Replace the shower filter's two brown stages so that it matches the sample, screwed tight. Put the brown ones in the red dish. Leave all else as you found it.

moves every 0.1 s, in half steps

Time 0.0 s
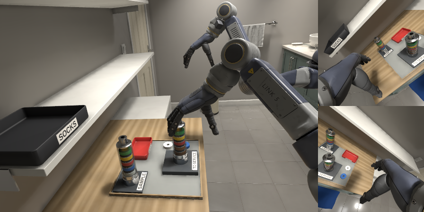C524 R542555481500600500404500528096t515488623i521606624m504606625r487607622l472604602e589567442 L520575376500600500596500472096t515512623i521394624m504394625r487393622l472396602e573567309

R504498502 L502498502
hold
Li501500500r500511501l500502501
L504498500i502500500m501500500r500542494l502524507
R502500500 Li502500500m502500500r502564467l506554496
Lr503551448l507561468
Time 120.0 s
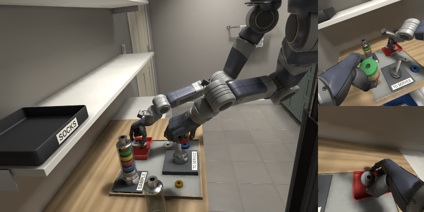C524 R462637461482596477421500561027t515518624i516574626m506545563r490543556l478542551e568578479 L513598403505593537599500486041t515482624i523427625m506426625r490457556l478458551e600566418

Rt506521495i497478494
Rt503515497i502485497
R502504498t500513498i502487498
R502514498t499514498
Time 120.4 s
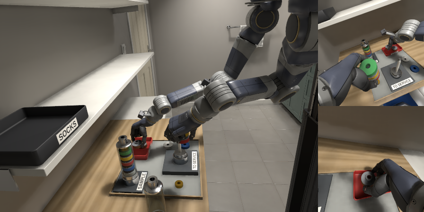C524 R462638461482596477421500562028t518516624i514574625m506545563r490543556l478542551e568579479 L513598403505593537599500486041t515482624i523427625m506426625r490457556l478458551e600566418

R502526496t498516497i502485497
R504540494t499518497i503483497
R504544496t500519496i503482496
R502536498t500520496i503481496
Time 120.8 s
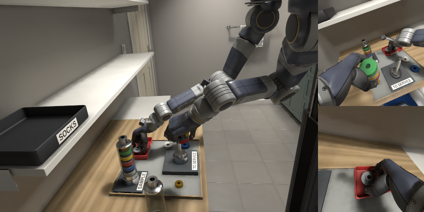C524 R462647461482596477421500562028t517517624i514574626m506545563r490543556l478542551e567578477 L513598403505593537599500486041t515482624i523427625m506426625r490457556l478458551e600566418

R502522498500498500500
R504512498t501524495i504476494
Rt501528493i504472492
R502502498t502532491i505469490
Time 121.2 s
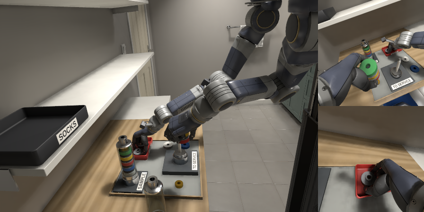C524 R462649460482596477421500561027t516517624i515574626m506545563r490543556l478542551e566577477 L513598403505593537599500486041t515482624i523427625m506426625r490457556l478458551e600566418

Rt502536489i505465487
Rt502532491i504469490
Rt503535489i502465487
Rt502518496i499481495
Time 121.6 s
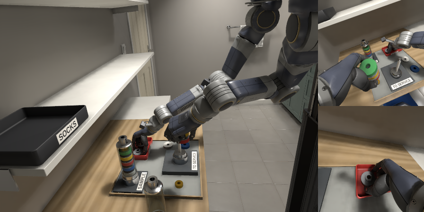C524 R462650460482596477421500561027t515518624i516574626m506545563r490543556l478542551e565577477 L513598403505593537599500486041t515482624i523427625m506426625r490457556l478458551e600566418

R504502500500502500500t501500500i502500500
Rt501498500i502502500
R504502500502502500500t500497500i501502500
R504502500502504500500t500496500i501502500
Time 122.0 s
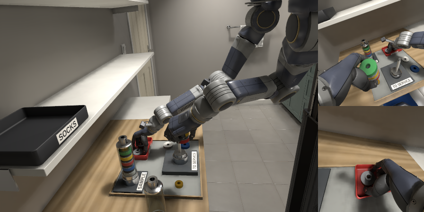C524 R462650460482596477422500562030t516516624i518577626m506545563r490543556l478542551e565577477 L513598403505593537599500486041t515482624i523427625m506426625r490457556l478458551e600566418

Rt499493500i500506500m500499503r500499502l500499501
R504498498500502500500t499493500i498506500m500499506r500498506l501497503
R504492500500502500500t499493500i498504500r500498506l501498505
R504472500500502500500t499495500i498501499m500500506r500497504
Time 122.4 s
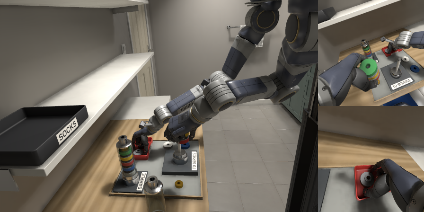C524 R462648460481596477423500564039t515509624i516583626m506544568r490541561l479539555e566577476 L513599403505593537599500486041t515482624i523427625m506426625r490457556l478458551e600566418

R502444500m500500506r500500504l500500502
R502438498t500501500i499500500r500501503l500500503
R502450500t500503500r500501503
R502468500m500500501r500500502l500500503
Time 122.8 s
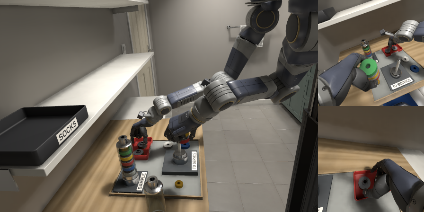C524 R463637460481596478423500564039t515509624i515583626m506544573r490541565l479539558e568579478 L513598403505593537599500486041t515482624i523427625m506426625r490457556l478458551e600566418

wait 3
R502498498
hold
hold
R502498498
hold
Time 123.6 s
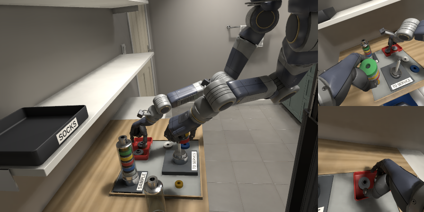C524 R463636460481596478423500564038t515510624i515583626m506544574r490540566l478539559e568579478 L513598403505593537599500486041t515482624i523427625m506426625r490457556l478458551e600566418

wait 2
Rt500498501i500503501
Rt500491501i499511500
Rt500483500i500518499
Rt500481498i500518497
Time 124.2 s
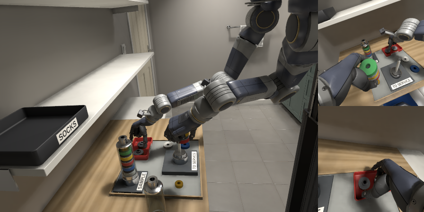C524 R463636460481596477423500564058t515498625i515598626m506544574r490540566l478539559e568579478 L513598403505593537599500486041t515482624i523427625m506426625r490457556l478458551e600566418

Rt500486498
hold
Ri500502500
hold
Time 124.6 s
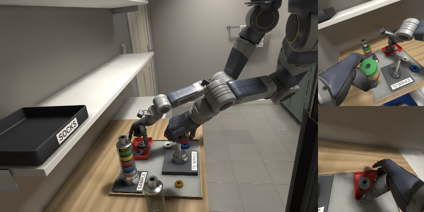C524 R463636460481596478423500564072t515488623i515606623m506544574r490540566l478539559e568579478 L513598403505593537599500486041t515482624i523427625m506426625r490457556l478458551e600566418

Lt502477495m500514495
hold
Rt500511502i500494502
R502498498502494500500t500516501i500488502
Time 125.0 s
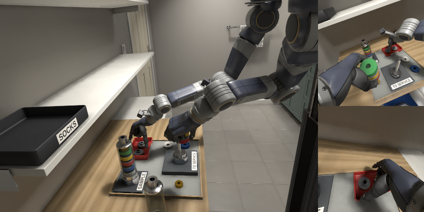C524 R463636460482596478423500563065t515493624i515603625m506544574r490540566l478539559e568579478 L513598403505593537599500486041t515483624i523427625m506426625r490457556l478458551e600566418

R500498498504486500500t500515499i500489501
R500500500506476500500t500510494i500489497
R500502500508470500500t500510488i500490491e500496520
R500504500508466500500t501510484i501486482
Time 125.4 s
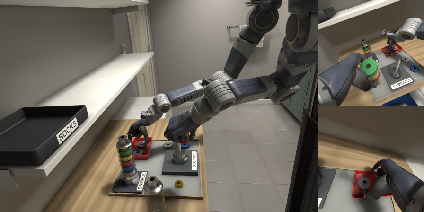C524 R462637460486597479412497547039t515511616i515585620m506544574r490540566l478539559e569579480 L513598403505593537599500486041t515483624i523427625m506426625r490457556l478458551e600566418

R500504500508466500500t501510487i501489485
R500502498508466500500i501490491
R500502500508464500500t500503498i500497498
R500502498508464500500t500503500
